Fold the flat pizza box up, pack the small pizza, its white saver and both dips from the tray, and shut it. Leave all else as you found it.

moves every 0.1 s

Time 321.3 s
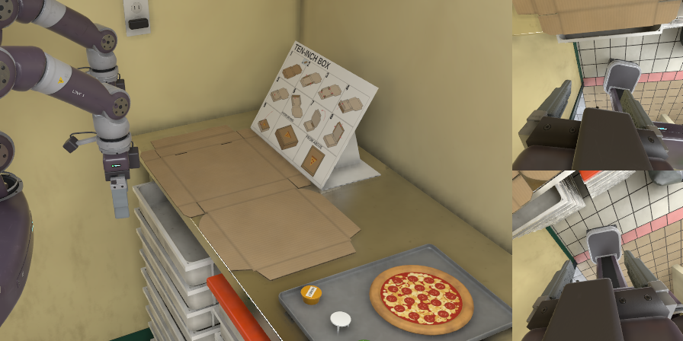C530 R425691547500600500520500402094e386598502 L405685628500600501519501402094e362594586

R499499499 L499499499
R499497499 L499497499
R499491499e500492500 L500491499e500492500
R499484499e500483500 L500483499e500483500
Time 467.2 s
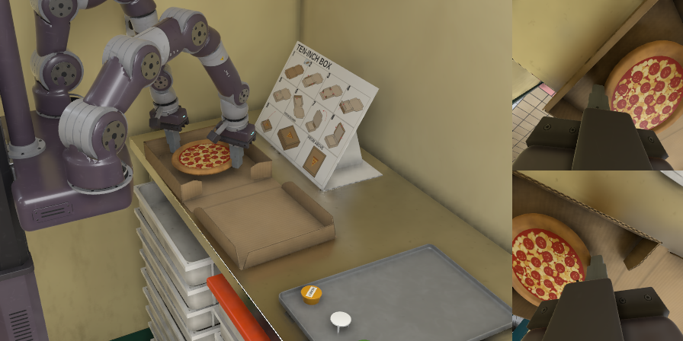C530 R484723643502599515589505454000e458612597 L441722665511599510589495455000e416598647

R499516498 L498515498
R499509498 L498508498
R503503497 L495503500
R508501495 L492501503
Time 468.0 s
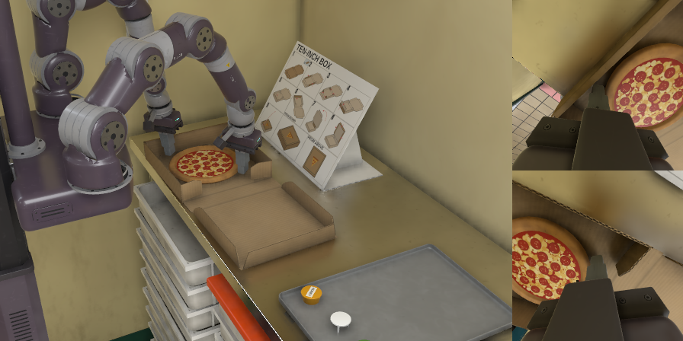C530 R488724641502599515589506454000e460615596 L436722667511599510589494455000e413601649

R501467497 L498467500
R501460494500499500510 L499461500500500500510
R506464477499496499509 L499468504500503502509
R513473457497492499514 L499480509500507503509
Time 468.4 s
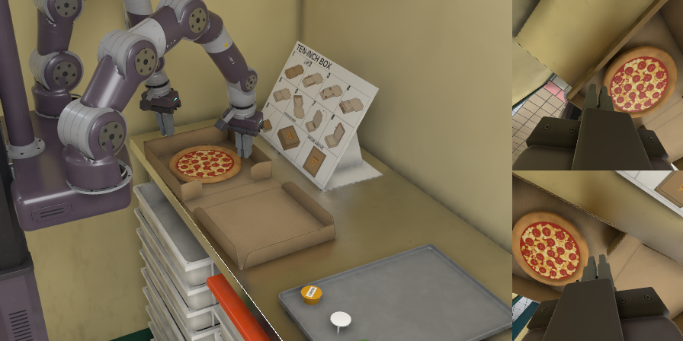C530 R490708634502599515591504459008e459603590 L436708669511599510587495451011e413586650

R517486445497490499500 L498490511499510504500
R518496440496490499509 L498495512499513504509
R518499438496490499500 L497498513499515504500
R518500435496489499508 L496498514498515504508
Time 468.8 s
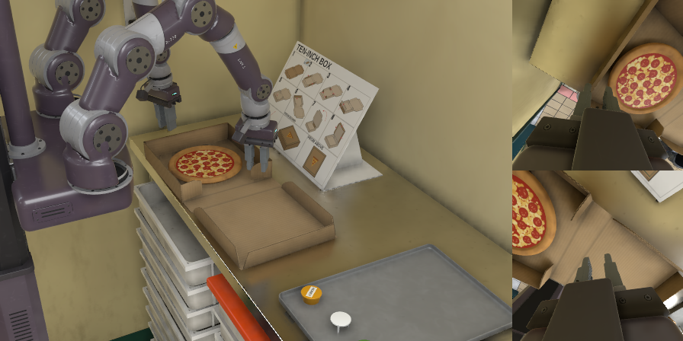C530 R499706608502599511596501473034e463595576 L435707675506600506576500435033e417583657

R518500433496488499500 L496497514498515503500
R518500433496488499509 L496498514498516503500
R518500433496488500500 L496499513498516503500
R519500433496488500508 L497499514498516503500
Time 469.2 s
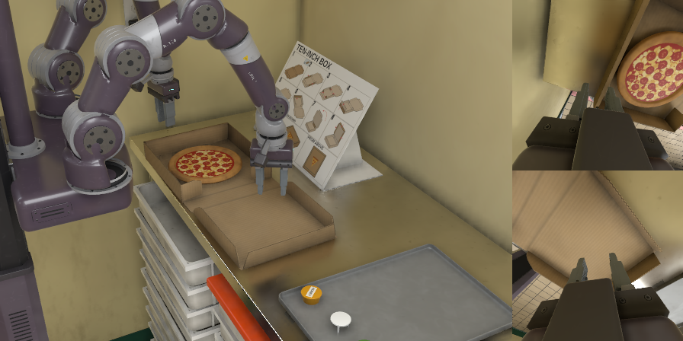C530 R506706583501600507599499489043e469593561 L433706680503600502561500420033e415584662

R519501434496488501500 L497499516498513503500
R519500434497488501509 L496499518499509502500
R519500434498488500500 L497499513500506500500
R519500434498489500506
